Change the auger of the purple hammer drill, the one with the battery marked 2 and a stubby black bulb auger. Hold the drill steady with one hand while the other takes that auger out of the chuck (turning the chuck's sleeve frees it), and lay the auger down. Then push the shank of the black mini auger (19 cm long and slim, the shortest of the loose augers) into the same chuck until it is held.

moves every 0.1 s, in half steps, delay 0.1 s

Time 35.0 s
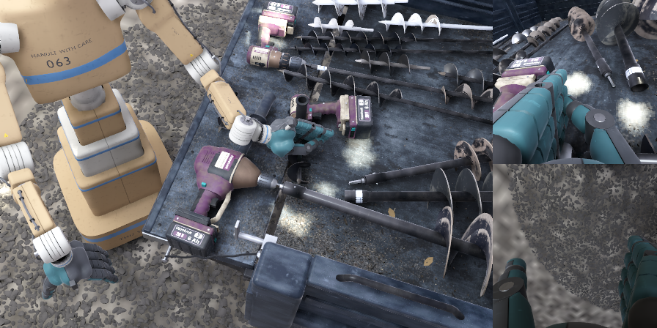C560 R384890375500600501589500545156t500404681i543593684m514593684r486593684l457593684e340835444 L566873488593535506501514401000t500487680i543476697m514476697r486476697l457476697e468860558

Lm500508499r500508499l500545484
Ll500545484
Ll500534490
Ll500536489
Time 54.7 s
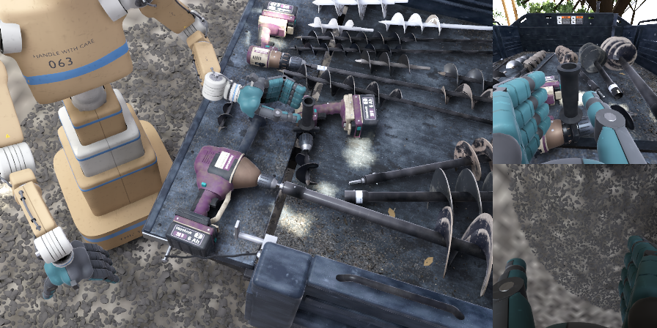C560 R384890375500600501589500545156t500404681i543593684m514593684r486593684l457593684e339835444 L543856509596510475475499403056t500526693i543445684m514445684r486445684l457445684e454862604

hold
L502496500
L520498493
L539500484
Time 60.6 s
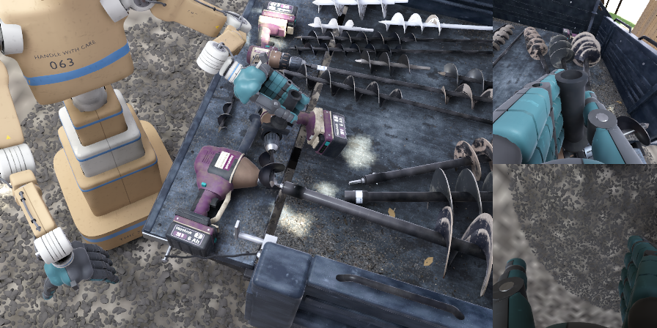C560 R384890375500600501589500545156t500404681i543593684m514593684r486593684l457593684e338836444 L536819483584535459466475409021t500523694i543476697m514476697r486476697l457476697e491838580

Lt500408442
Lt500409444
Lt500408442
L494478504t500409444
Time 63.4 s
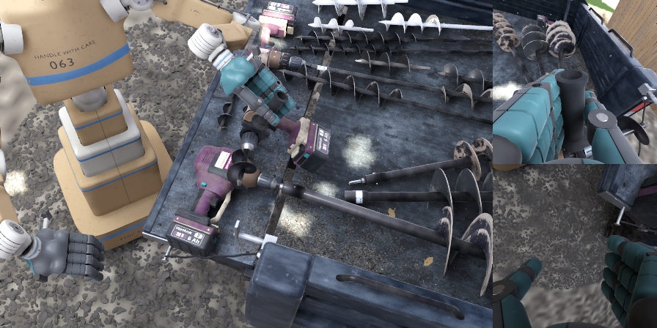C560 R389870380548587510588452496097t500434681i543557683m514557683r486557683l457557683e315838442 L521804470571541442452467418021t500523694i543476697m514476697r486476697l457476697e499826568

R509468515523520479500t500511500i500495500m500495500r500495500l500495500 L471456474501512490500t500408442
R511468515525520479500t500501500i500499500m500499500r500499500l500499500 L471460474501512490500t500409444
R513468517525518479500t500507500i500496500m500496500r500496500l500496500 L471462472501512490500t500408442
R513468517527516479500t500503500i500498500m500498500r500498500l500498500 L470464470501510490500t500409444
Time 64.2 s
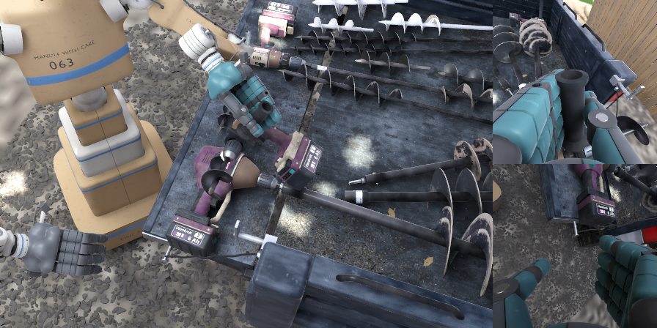C560 R396858386573565522566440454077t500445681i543548684m514548684r486548684l457548684e309839442 L511797456562540433440469426021t500523694i543476697m514476697r486476697l457476697e493833549

R517474519531514484500t500503500 L470474470t500408442
R517474519531512484500i500502500m500502500r500502500l500502500 L468474470501504488500t500409444
R517476519533512486500t500501500 L466474470t500408442
R519476519533510488500 L465474472t500409444
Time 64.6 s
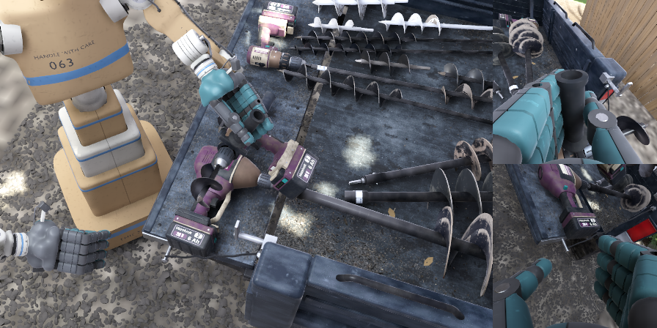C560 R401852389583550526553447434073t500448680i543547684m514547684r486547684l457547684e307841444 L506797449560540431437471428021t500523694i543476697m514476697r486476697l457476697e483839536

R521474519533510488500 L465474474499500490500t500408442
R521474521533510486500 L465474474t500409444
R519478521533508488500 L463474474499498490500t500408442
R521478521535508488500 L463474476498496492500t500409444
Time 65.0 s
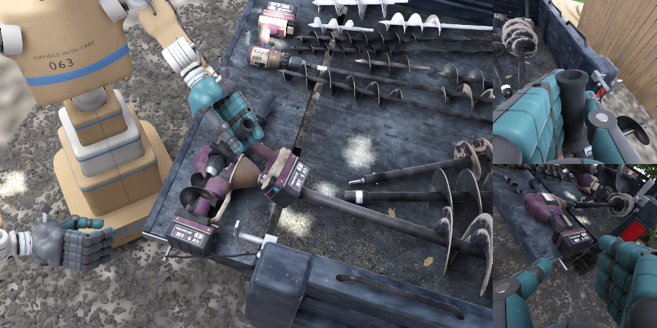C560 R407847394589533531542463417073t500449680i543548684m514548684r486548684l457548684e309844446 L499796441560539431437471428021t500523694i543476697m514476697r486476697l457476697e466844520

R521478521535508488500 L463474478t500408442
R523478521535506490500 L463472482500496494500t500409444
R523478521535504490500 L463472484500496494500t500408442
R523480519535504490500 L463472484498496494500t500409444
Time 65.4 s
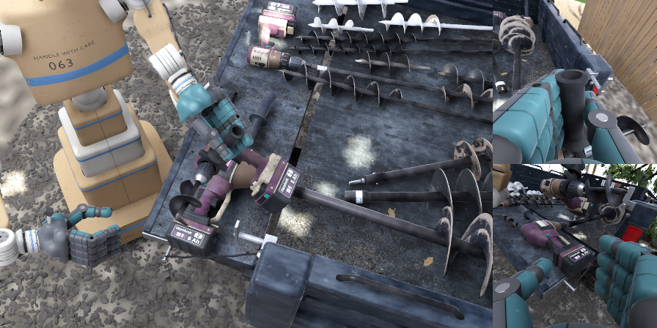C560 R412843398593518533535484408073t500449680i543548684m514548684r486548684l457548684e311847449 L492796435562540433440470426021t500523694i543476697m514476697r486476697l457476697e452844510

R523482521535504490500 L465474486498496494500t500408442
R525482521535504490500 L467472488498496494500t500409444
R525482521535502490500 L470472492500496494500t500408442
R525480521534500492500 L472472495500496494500t500409444
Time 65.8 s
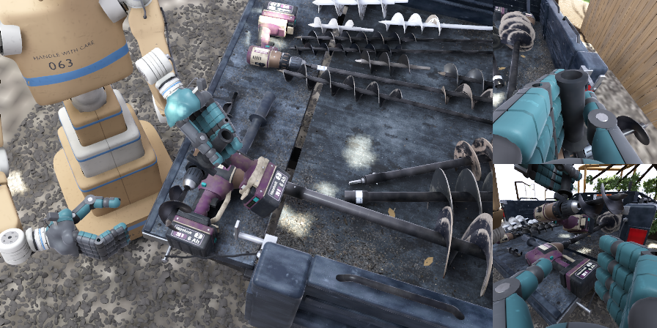C560 R418839401595502533532507406073t500449680i543548684m514548684r486548684l457548684e315851453 L485795432563541434443468425021t500523694i543476697m514476697r486476697l457476697e440844504

R525482521536500492500 L472474495500498494500t500408442
R527482521536500492500 L474474495498498494500t500409444
R527484521536498492500 L482474499t500408442
R527484521534498492500 Lt500409444
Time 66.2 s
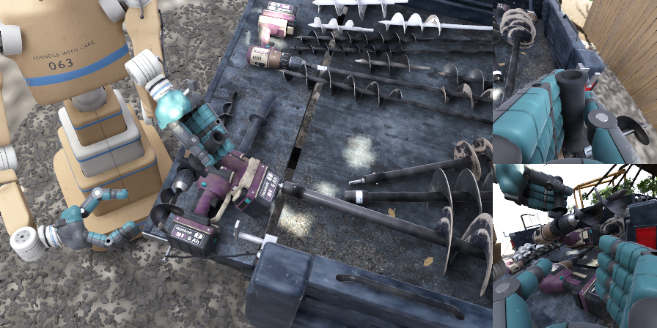C560 R425836405594487532534531411073t500449680i543548684m514548684r486548684l457548684e320854457 L480794430564542436445466423021t500523694i543476697m514476697r486476697l457476697e432843501

R527484521534498492500 L498478504t500408442
R527484519534498492500 Lt500409444
R527484519534496492500 Lt500408442
R527486519536496492500 Lt500409444
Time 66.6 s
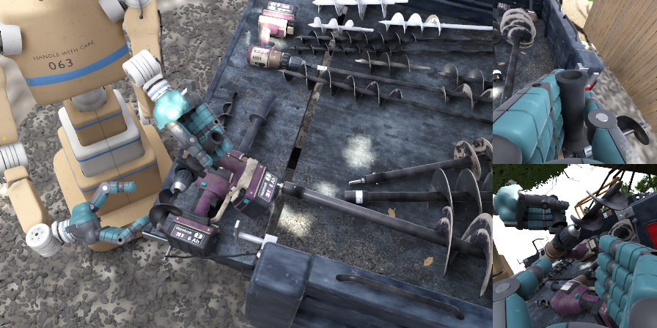C560 R431833409592473528538551423073t500449680i543548684m514548684r486548684l457548684e326857462 L480794430564542436445466423021t500523694i543476697m514476697r486476697l457476697e432843501

R525486519536496494500 Lt500408442
R525486519534494494500 Lt500409444
R527484517534492492500 Lt500408442
R527486517534492492500 Lt500409444
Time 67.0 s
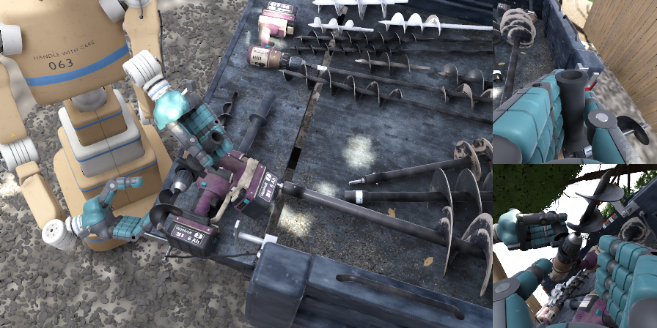C560 R437831412589461523544568442073t500449680i543548684m514548684r486548684l457548684e332859467 L480794430564542436445466423021t500523694i543476697m514476697r486476697l457476697e432843501

R525488515534494492500 Lt500408442
R523490515532494492500 Lt500409444
R513490513520496495500 Lt500408442
R502492506508498498500 Lt500409444
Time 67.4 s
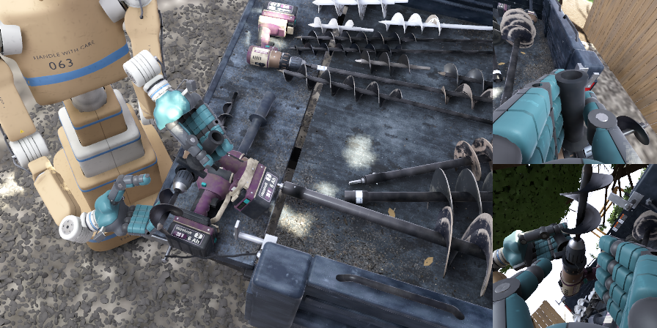C560 R443829415586452517551577461073t500449680i543548684m514548684r486548684l457548684e337860472 L480794430564542436445466423021t500523694i543476697m514476697r486476697l457476697e432843501

Lt500408442
Lt500409444
Lt500408442
Lt500409444
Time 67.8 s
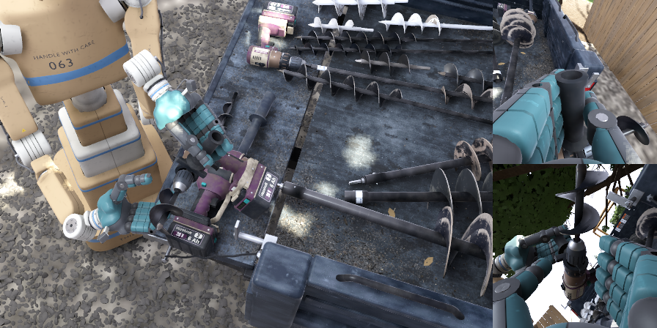C560 R444829415585451516552578464073t500449680i543548684m514548684r486548684l457548684e338861472 L480794430564542436445466423021t500523694i543476697m514476697r486476697l457476697e432843501

R496494506 Lt500408442
R494492508 Lt500409444
R492492506 Lt500408442
R494492504 Lt500409444
Lt500408442
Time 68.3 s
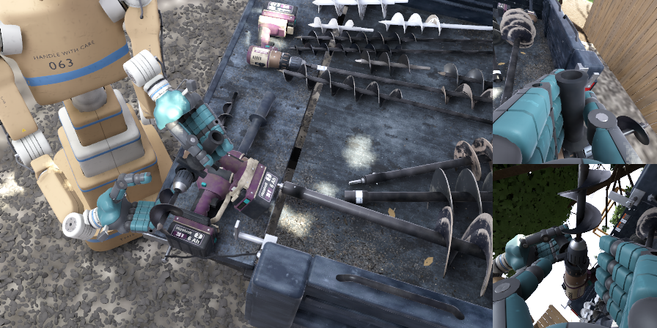C560 R443828415585451516552578464073t500449680i543548684m514548684r486548684l457548684e337861473 L480794430564542436445466423021t500523694i543476697m514476697r486476697l457476697e432843501

Lt500409444
Lt500408442
R502494504494500496500 Lt500409444
R516492507486500491500t500505500i500498500m500498500r500498500l500498500 Lt500408442
R526492507483502487500t500502500 Lt500409444
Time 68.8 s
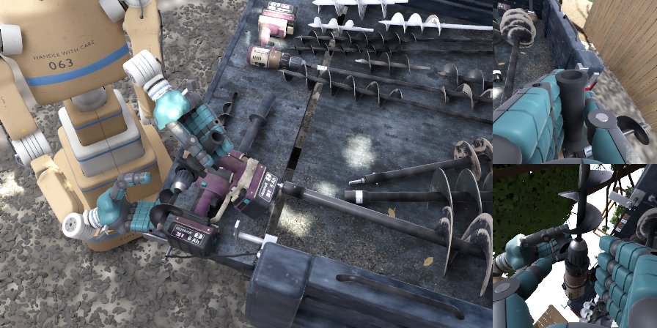C560 R444828416584449518553575462073t500449680i543548684m514548684r486548684l457548684e339859471 L480794430564542436445466423021t500523694i543476697m514476697r486476697l457476697e432843501

R528490505481502487500t500504500 Lt500408442
R526490507481500487500t500511498i500495499m500495499r500495499l500495499 Lt500409444
R526490507481500487500t500502500i500499500m500499500r500499500l500499500 Lt500408442
R518492507484502491500t500509499i500496500m500496500r500496500l500496500 Lt500409444
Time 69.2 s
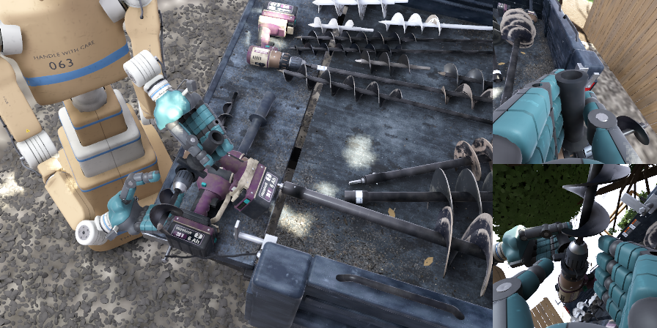C560 R451827417579444525560563451064t500455680i543545683m514545683r486545683l457545683e348852465 L480794430564542436445466423021t500523694i543476697m514476697r486476697l457476697e432843501

R506492506492502496500t500497500i500500501m500500501r500500501l500500501 Lt500408442
Lt500409444
Ri500501500m500501500r500501500l500501500 Lt500408442
R494494504 Lt500409444
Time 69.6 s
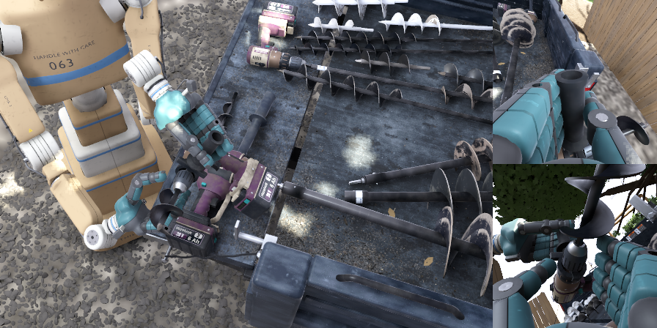C560 R453827417578443527562559447064t500455680i543544684m514544684r486544684l457544684e349850464 L480794430564542436445466423021t500523694i543476697m514476697r486476697l457476697e432843501

Lt500408442
R498492504 Lt500409444
R508486508 Lt500408442
R515480515 Lt500409444
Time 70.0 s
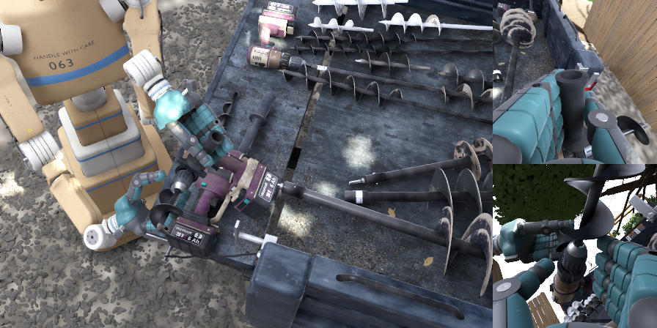C560 R454827417578443527561559447065t500453680i543544684m514544684r486544684l457544684e349850463 L480794430564542436445466423021t500523694i543476697m514476697r486476697l457476697e432843501

R517478515 Lt500408442
R515480513 Lt500409444
R509484511 Lt500408442
R504488508 Lt500409444
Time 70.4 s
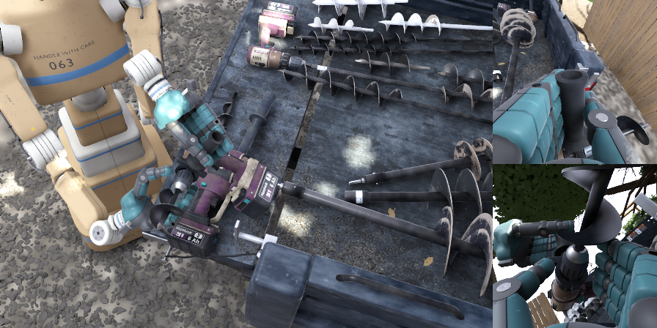C560 R459823419578443527561559447065t500453680i543544684m514544684r486544684l457544684e353849464 L480794430564542436445466423021t500523694i543476697m514476697r486476697l457476697e432843501

Lt500408442
R496492504 Lt500409444
Lt500408442
Lt500409444
Rt500503501i500497500m500497500r500497500l500497500 Lt500408442
Rt500505501i500495500m500495500r500495500l500495500 Lt500409444
Ri500495500m500495500r500495500l500495500 Lt500408442
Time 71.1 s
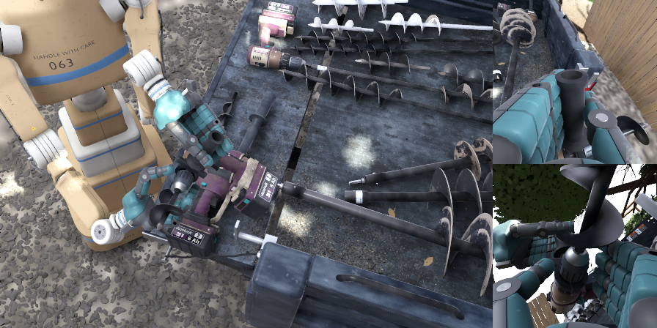C560 R459823419578443527561559447063t500454680i543543684m514543684r486543684l457543684e353848464 L480794430564542436445466423021t500523694i543476697m514476697r486476697l457476697e432843501

Rt500505500i500495500m500495500r500495500l500495500 Lt500409444
Rt500505500i500495500m500495500r500495500l500495500 Lt500408442
Rt500505500i500495500m500495500r500495500l500495500 Lt500409444
Rt500505500i500495500m500495500r500495500l500495500 Lt500408442
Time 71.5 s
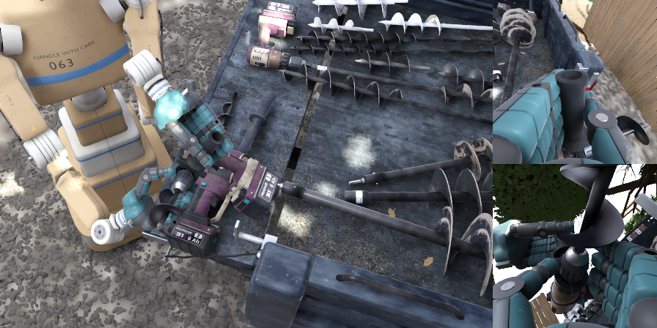C560 R459823419578443527561559447051t500460681i543536684m514536684r486536684l457536684e353848464 L480794430564542436445466423021t500523694i543476697m514476697r486476697l457476697e432843501

Rt500505500i500495500m500499500r500495500l500495500 Lt500409444
Rt500505500i500494500m500501500r500494500l500494500 Lt500408442
Rt500501500i500494500r500494500l500494500 Lt500409444
Lt500408442
Ri500494499r500494499l500494499 Lt500409444
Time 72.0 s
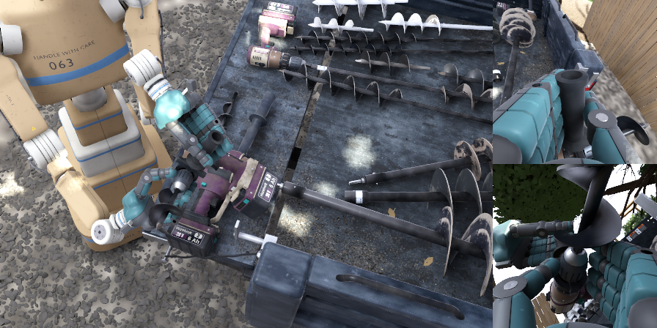C560 R459823419578443527561559448045t500462681i543533684m514533684r486533684l457533684e353848464 L480794430563542435445466424021t500523694i543476697m514476697r486476697l457476697e433842501

Ri500494499r500494499l500494499 Lt500408442
Ri500494499r500493499l500493499 Lt500409444
Rr500494500l500494500 Lt500408442
Lt500409444
Ri500494500r500494500l500494500 Lt500408442
Lt500409444
Ri500493499r500493499l500493499 Lt500408442
Lt500409444
Ri500493499r500493499l500493499 Lt500408442
Lt500409444
Lt500408442
Rt500501499 Lt500409444
Lt500408442
Lt500409444
Ri500493499r500493499l500493499 Lt500408442
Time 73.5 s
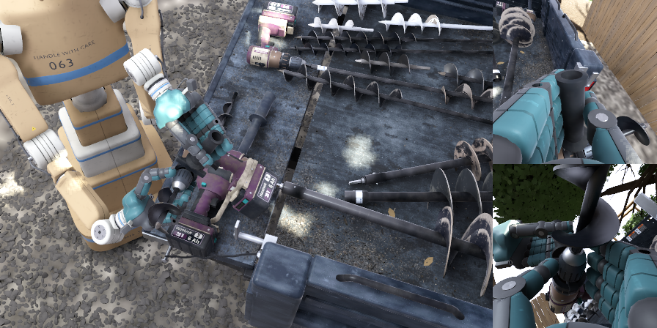C560 R459823419578443527561559448045t500460680i543530684m514530684r486530684l457530684e353848464 L480794430563543435445466424021t500523694i543476697m514476697r486476697l457476697e433842501

Rt500501500 Lt500409444
Rr500497499l500497499 Lt500408442
Rt500505499i500496499m500496499r500496499l500496499 Lt500409444
Rt500513497i500493498m500493498r500493498l500493498 Lt500408442
Rt500520494i500490497m500490497r500490497l500490497 Lt500409444
Rt500520494 Lt500408442
Rt500519495m500490497 Lt500409444
Lt500408442
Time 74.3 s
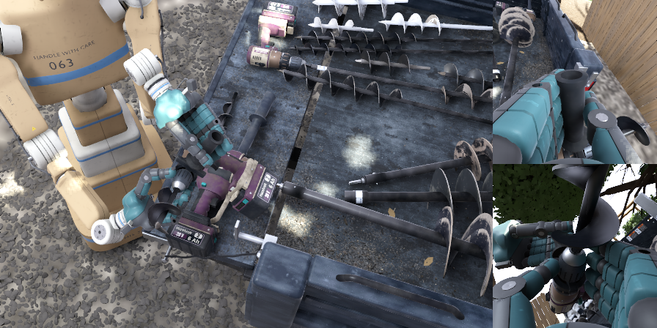C560 R459823419578443527561559448041t500462679i543530684m514530684r486530684l457530684e353848464 L480794430563542435445466424021t500523694i543476697m514476697r486476697l457476697e433842501

Lt500409444
Lt500408442
Lt500409444
Lt500408442
Lt500409444
Lt500408442
Lt500409444
Lt500408442
R494494508498500502500 Lt500409444
R494494508500502508500 Lt500408442
R494492508503504514500 Lt500409444
R492490508505506522500 Lt500408442
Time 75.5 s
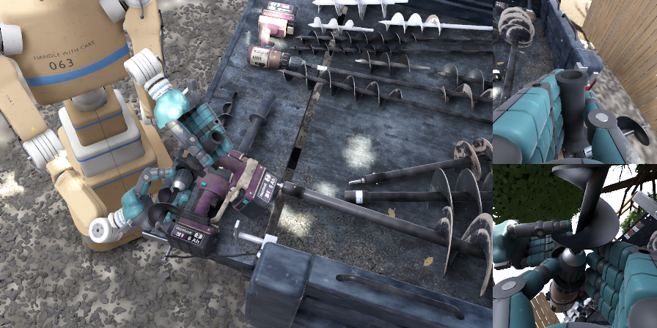C560 R459823419581448525557564448041t500462679i543530684m514530684r486530684l457530684e351851466 L480794430563543435445466424021t500523694i543476697m514476697r486476697l457476697e433842501

R492490508507506528500 Lt500409444
R492490508508508530500 Lt500408442
R494490506508508530500 Lt500409444
R494490506506508530500 Lt500408442
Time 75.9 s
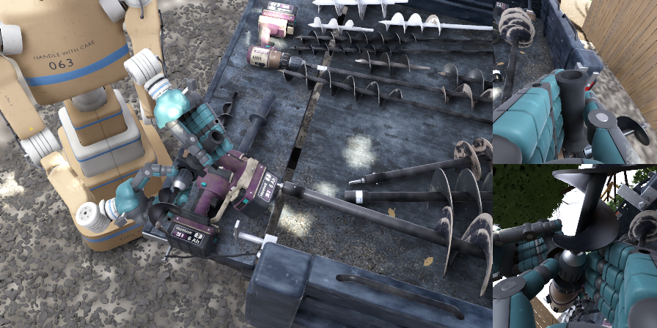C560 R459822419592466519539578451041t500462679i543530684m514530684r486530684l457530684e346857472 L480794430563542435444466424021t500523694i543476697m514476697r486476697l457476697e434842501

R494490506506508530500 Lt500409444
R494490506507508528500 L494480502500498492500t500408442
R494490506507508528500 Lt500409444
R496490506507508528500 L494478502t500408442
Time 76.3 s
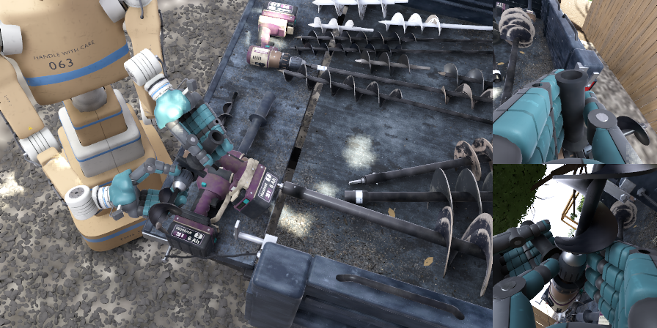C560 R458821420598486512518587454041t500462679i543530684m514530684r486530684l457530684e344859474 L480794430563543435445466424021t500523694i543476697m514476697r486476697l457476697e433842501

R496490504505506524500 Lt500409444
R496492502501504514500 Lt500408442
Lt500409444
Lt500408442
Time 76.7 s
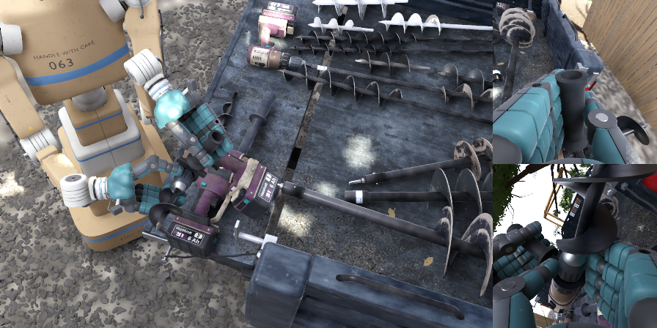C560 R458821420600498509506590457041t500462679i543530684m514530684r486530684l457530684e345858473 L480794430563542435445466424021t500523694i543476697m514476697r486476697l457476697e433843501

Lt500409444
R496496504498500502500 Lt500408442
R496494506501502510500 Lt500409444
R496492504503504518500 Lt500408442
